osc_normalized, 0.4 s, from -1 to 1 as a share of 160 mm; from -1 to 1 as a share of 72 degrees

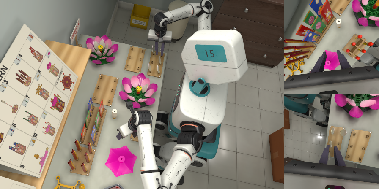R 299 -316 121, -16 0 -99, 98 10 -16, 20. L 346 260 148, 24 0 -97, -63 -76 -16, 46. Base. Camera 286 651 1265, 3 -49 -87, -96 -27 12

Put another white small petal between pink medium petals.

[-0.009, -0.006, -0.034, -0.002, 0.003, -0.001, 0.68, 0.000, 0.000, 0.000, 0.000, 0.000, 0.000, 0.28, 0.000, 0.000, 0.000]
